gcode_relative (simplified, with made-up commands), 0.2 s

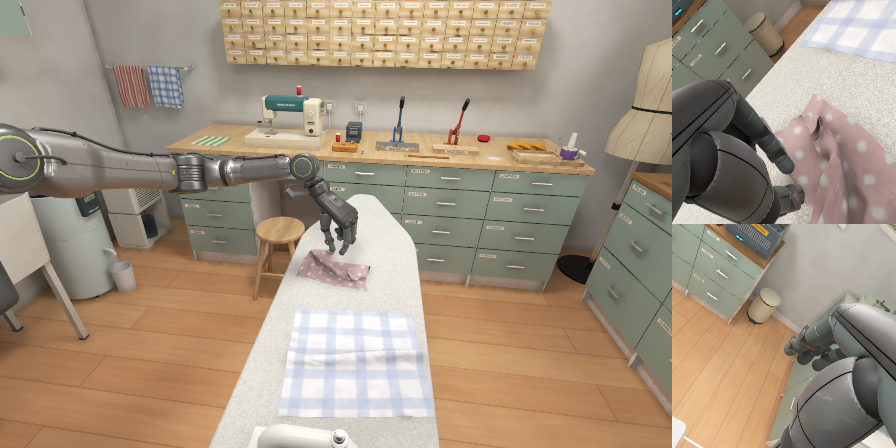R 709 45 1567, 0 0 -100, 100 0 0, 114, tips 18 -13 147, 25 124 148, 5 125 149, -15 125 145, -33 123 122. L 583 645 937, 0 -1 -100, -93 37 0, 3, tips 18 -41 148, 19 -71 149, 8 -52 88, -12 -48 79, -26 -47 71. Camera 686 -169 1469, -11 87 -48, 99 14 1

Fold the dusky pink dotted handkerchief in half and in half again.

T2 G91 G1 X6.4 Y-4.0 Z-1.7 A0.3 B-0.3 C-8.5 S3.0
